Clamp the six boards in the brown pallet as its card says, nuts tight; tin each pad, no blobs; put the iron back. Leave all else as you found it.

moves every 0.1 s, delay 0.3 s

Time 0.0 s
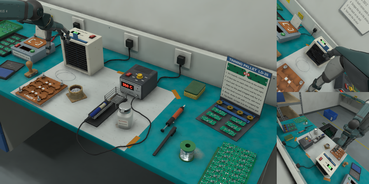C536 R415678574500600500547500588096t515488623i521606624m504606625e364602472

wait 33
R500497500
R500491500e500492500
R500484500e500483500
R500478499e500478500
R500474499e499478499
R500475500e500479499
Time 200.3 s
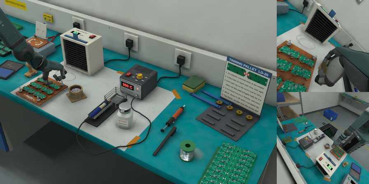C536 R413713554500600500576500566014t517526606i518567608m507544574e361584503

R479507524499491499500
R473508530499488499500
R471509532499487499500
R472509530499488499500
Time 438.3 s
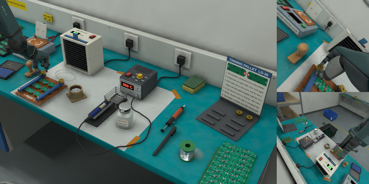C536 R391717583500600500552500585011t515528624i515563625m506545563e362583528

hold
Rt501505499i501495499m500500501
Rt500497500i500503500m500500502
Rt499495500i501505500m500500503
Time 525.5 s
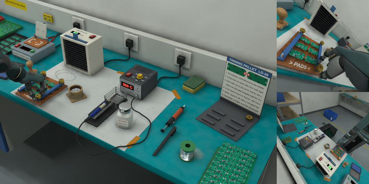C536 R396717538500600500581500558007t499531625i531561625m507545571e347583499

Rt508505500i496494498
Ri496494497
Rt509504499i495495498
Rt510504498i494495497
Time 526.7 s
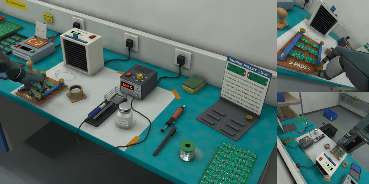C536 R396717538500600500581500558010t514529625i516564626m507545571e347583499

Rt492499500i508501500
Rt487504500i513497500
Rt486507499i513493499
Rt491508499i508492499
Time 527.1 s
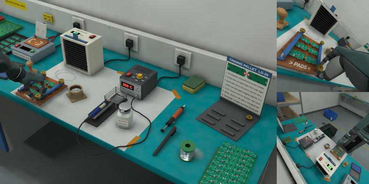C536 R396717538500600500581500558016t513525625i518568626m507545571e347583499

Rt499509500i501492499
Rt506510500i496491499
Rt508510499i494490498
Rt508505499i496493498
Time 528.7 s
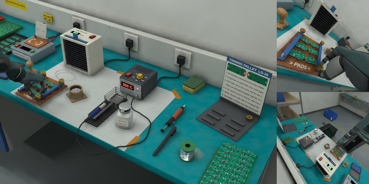C536 R396717538500600500581500558010t513530624i516563625m507545571e347583499

Rt489501500i511499500
Rt485506500i514494500
Rt488508500i511492500
Rt496509500i504492499
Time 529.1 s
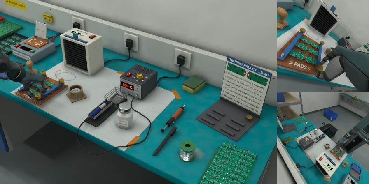C536 R396717538500600500581500558016t510525624i520568625m507545571e347583499

Rt503510499i497491498
Rt508510499i494490497
Rt508506500i495493499
hold
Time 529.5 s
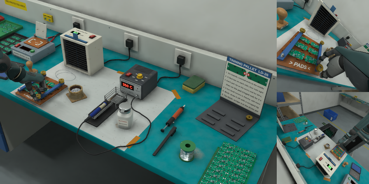C536 R396717538500600500581500558002t501535624i530558625m507545571e347583499

Rt508504500i495495498
Rt509504499i495495497
Rt511504499i494495497
Rt512504498i494495497
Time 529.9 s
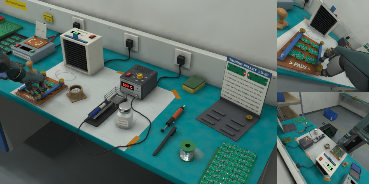C536 R396717538500600500581500558001t503536625i527558626m507545571e347583499

Rt513505498i494494497
Rt513506498i494493497
Ri495493498
Rt509507499i497493498
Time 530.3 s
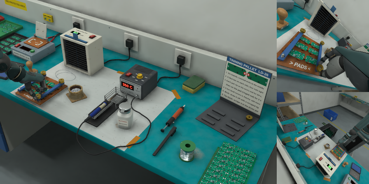C536 R396717539500600500581500558006t505533624i521562625m507545571e347583499

Rt508502500i498498499
Rt507496500i500503500
Rt506494500i500505500
hold
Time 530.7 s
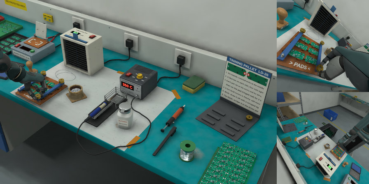C536 R396717538500600500581500558008t509531624i515563625m507545571e347583499

hold
hold
hold
hold
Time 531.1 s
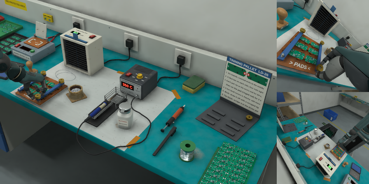C536 R396717538500600500581500558016t515525624i515568625m507545571e347583499

Rm499500502
hold
hold
Rm500499501
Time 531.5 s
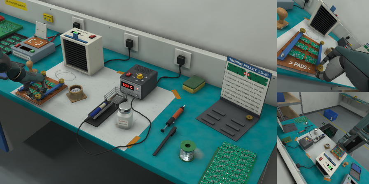C536 R396717538500600500581500558017t515525624i515568625m507545571e347583499

Rm500499501
R500498500t500498500i500502500
R500494500m500500501
R500486500m500500501
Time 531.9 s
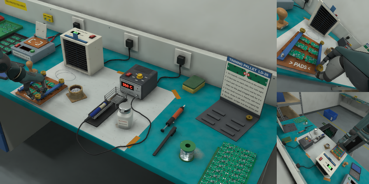C536 R396717538500600500581500558016t515525624i515568625m506544573e347583499

R500476500
R507471496501503500500
R522474490502508501500
R536481485503513501500
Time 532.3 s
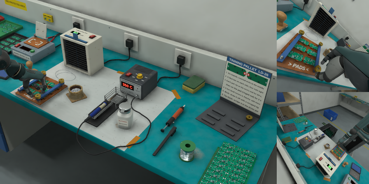C536 R396711538500600500581500558019t515523624i515570625m506544574e342579496

R545488482504516501500
R548492479505516501500
R550493478505516501500
R550494477505515501500
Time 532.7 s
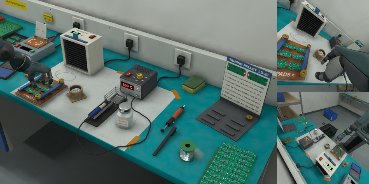C536 R409702533499600505590499543019t515523624i515570625m506544574e342577490

R549493477505515500500
R549493478505514500500
R549494478505514500500
R549494477505513499500
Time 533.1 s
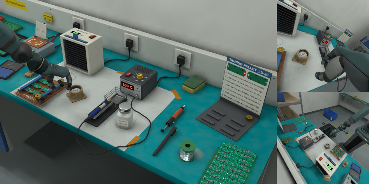C536 R431699525499599513598498520019t515523624i515570625m506544574e350581487

R548493477505513499500
R548493478505513499500
R549494478505512499500
R549494478505512499500
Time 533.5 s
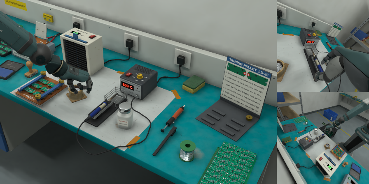C536 R452696516502598521600498500019t515523624i515570625m506544574e359587484

R548493478505511499500
R547493478505511499500
R547494479506511499500
R547494479506510498500
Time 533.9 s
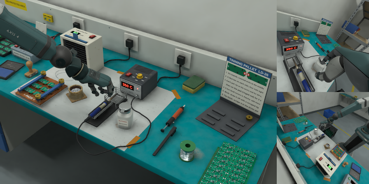C536 R474693507507596528598498482019t515523624i515570625m506544574e369595482

R546494479505510498500
R540494482505508499500
R531496486503506499500
R520497491502504498500
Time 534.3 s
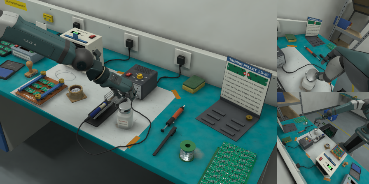C536 R495690499512593534594500467019t515523624i515570625m506544574e379608478

R508499496
hold
R500500499500500500500
hold
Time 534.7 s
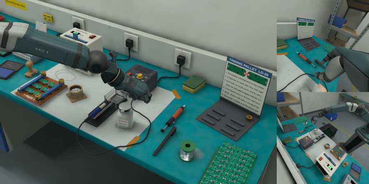C536 R504689495516592537592500461019t515523624i515570625m506544574e384616477

R500500500
B501500498
B506500489
B514500472
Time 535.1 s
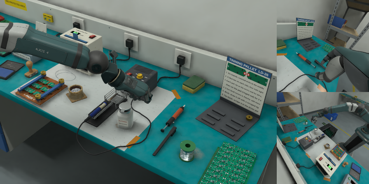C536 R504689495516592537592500461019t515523624i515570625m506544574e384616477

R501501499 B522499455
B528499442
R501500499 B531498437
R500500500 B531498438
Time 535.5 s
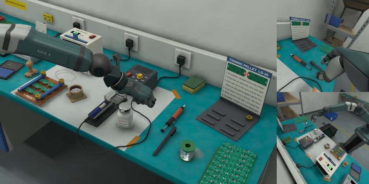C536 R510689482519592535589500454019t515523624i515570625m506544574e389616473

B528498444
B523499456
B515499472
R500499501 B507500489
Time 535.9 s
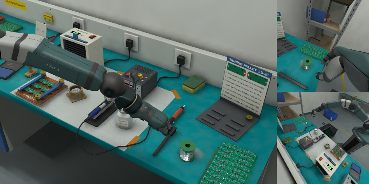C536 R522689448525592531578500438019t515523624i515570625m506544574e401616462

R500499502 B506500501
R499499501 B514500506
B526500508
B537500510
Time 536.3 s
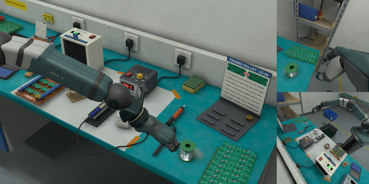C536 R525688439526592530575500434019t515523624i515570625m506544574e405616459

B546500513
B553501515
B558501517
B563501516
